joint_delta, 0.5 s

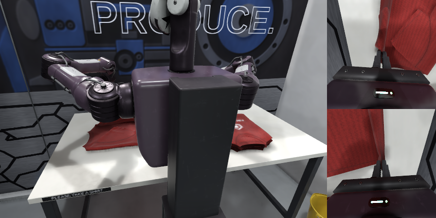R joints 101 39 -123 82 -48 -5 -136, 645 -250 856, 39 0 -92, 92 1 39, 4. L joints 108 43 -113 85 -68 3 42, 619 259 956, 29 0 -96, -96 0 -29, 5. Torso joints 699. Base. Camera -452 162 1400, 89 -19 -41, -21 -98 1

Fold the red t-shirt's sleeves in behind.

R506514501519505489502496 L505528505553500475520502
